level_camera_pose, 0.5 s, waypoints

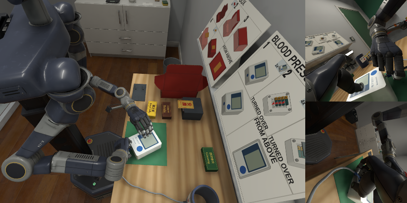R -95 795 353, 42 87 26, -47 -4 88, 2, tips 18 35 105, 19 57 108, 6 45 62, -10 43 56, -22 42 51. L -27 726 409, 40 71 -59, -40 71 58, 54, tips 15 -12 124, 21 -81 126, 4 -82 125, -12 -82 122, -27 -84 109. Base. Camera 1606, 2 76 65, 100 -3 0
R476699338542587526453496588002t500500500i500500500m500500500r500500500l500500500 L493681352540571441460571558054t500500500i500500500m500500500r500500500l500500500 B500500500

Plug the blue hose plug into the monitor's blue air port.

R476699338542587526453496588000t501507497i501492495l501499501
